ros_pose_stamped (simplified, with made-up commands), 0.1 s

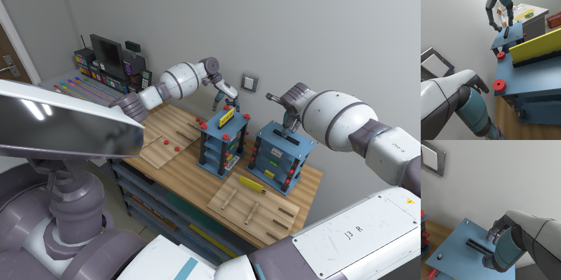R 840 -213 288, 1 1 -100, 97 -24 1, 35, tips 22 28 154, 33 84 154, 9 83 154. L 941 132 204, -1 1 -100, -37 93 1, 74, tips 21 6 153, 21 -121 155, 9 -55 92. Base. Camera 16 -265 890, 66 34 -67, 50 -86 5
right_pose: {position: {x: 0.8402, y: -0.2135, z: 0.2876}, orientation: {x: -0.786, y: -0.618, z: -0.006, w: 0.002}}
right_gripper: {position: 0.0353}
right_thumb: {thumb_x: 0.0218, thumb_y: 0.0276, thumb_z: 0.1537}
right_index: {index_x: 0.0334, index_y: 0.0835, index_z: 0.1545}
right_middle: {middle_x: 0.0093, middle_y: 0.0832, middle_z: 0.1542}
left_pose: {position: {x: 0.9411, y: 0.1315, z: 0.2036}, orientation: {x: 0.189, y: -0.982, z: -0.005, w: 0.004}}
left_gripper: {position: 0.0738}
left_thumb: {thumb_x: 0.0210, thumb_y: 0.0062, thumb_z: 0.1531}
left_index: {index_x: 0.0209, index_y: -0.1213, index_z: 0.1546}
left_middle: {middle_x: 0.0089, middle_y: -0.0547, middle_z: 0.0924}
base: {forward: 0.0000, left: 0.0000, turn_left: 0.000}

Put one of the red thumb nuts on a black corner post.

right_pose: {position: {x: 0.8395, y: -0.2128, z: 0.3076}, orientation: {x: -0.786, y: -0.618, z: -0.006, w: 0.001}}
right_gripper: {position: 0.0307}
right_thumb: {thumb_x: 0.0217, thumb_y: 0.0322, thumb_z: 0.1526}
right_index: {index_x: 0.0334, index_y: 0.0834, index_z: 0.1545}
right_middle: {middle_x: 0.0093, middle_y: 0.0831, middle_z: 0.1542}
left_pose: {position: {x: 0.9407, y: 0.1316, z: 0.2040}, orientation: {x: 0.189, y: -0.982, z: -0.005, w: 0.003}}
left_gripper: {position: 0.0740}
left_thumb: {thumb_x: 0.0206, thumb_y: 0.0061, thumb_z: 0.1531}
left_middle: {middle_x: 0.0089, middle_y: -0.0548, middle_z: 0.0924}
base: {forward: 0.0000, left: -0.0001, turn_left: 0.000}
